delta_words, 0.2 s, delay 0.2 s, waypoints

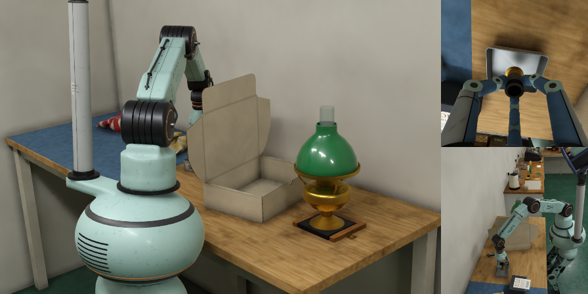R -101 725 2217, 0 100 0, 40 0 -92, 25, tips 0 -21 146, 18 10 146, -18 10 146. Base. Camera 1592, -2 31 95, 100 5 0

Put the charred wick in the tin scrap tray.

R right 1 down 33 near 1 tipaway 0 close 15t500507497i491494496m509494496 B499500500
